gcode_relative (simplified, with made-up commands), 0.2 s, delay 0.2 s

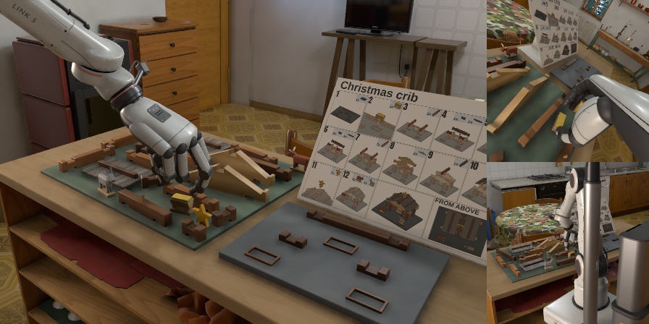R 495 -345 84, 16 1 -99, -1 -100 -1, 56, tips 22 28 177, 34 104 178, 9 105 178, -14 57 94, -30 55 84. Base. Camera -260 -804 502, 85 35 -39, 39 -92 1

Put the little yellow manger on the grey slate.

G91 G1 X0.2 Y-0.1 Z-10.2 A0.0 B0.0 C0.0 S52.0
M100 (thumb) -0.1 3.1 0.0
M100 (index) 0.0 -2.0 0.0
M100 (middle) 0.0 -2.0 0.0
